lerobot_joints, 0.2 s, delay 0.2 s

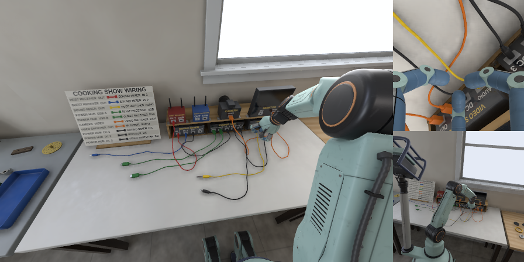R joints 28 22 97 29 36 -58, 522 -219 65, 36 4 -93, 92 16 37, 21, tips 0 -21 134, 15 9 132, -14 8 132. Torso joints 164. Base. Head -8 45. Camera 61 198 596, 70 -10 -71, -14 -99 0
{"j1.pos": 27.6, "j2.pos": 22.0, "j3.pos": 97.2, "j4.pos": 29.1, "j5.pos": 36.0, "j6.pos": -57.7, "grip.pos": 14, "thumb_x.pos": 0.0, "thumb_y.pos": -21.3, "thumb_z.pos": 134.5, "index_x.pos": 14.5, "index_y.pos": 8.5, "index_z.pos": 132.4, "middle_x.pos": -14.5, "middle_y.pos": 8.5, "middle_z.pos": 132.5, "t1.pos": 163.7, "forward.pos": 0.0, "left.pos": 0.0, "turn_left.pos": 0.0, "pan.pos": -8.0, "tilt.pos": 45.1}

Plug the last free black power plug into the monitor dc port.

{"j1.pos": 24.2, "j2.pos": 13.5, "j3.pos": 109.0, "j4.pos": 29.0, "j5.pos": 37.8, "j6.pos": -71.4, "grip.pos": 12, "thumb_x.pos": 0.0, "thumb_y.pos": -17.0, "thumb_z.pos": 132.8, "index_x.pos": 14.8, "index_y.pos": 9.0, "index_z.pos": 132.6, "middle_x.pos": -14.7, "middle_y.pos": 8.7, "middle_z.pos": 132.7, "t1.pos": 163.7, "forward.pos": 0.0, "left.pos": 0.0, "turn_left.pos": 0.0, "pan.pos": -8.0, "tilt.pos": 45.1}
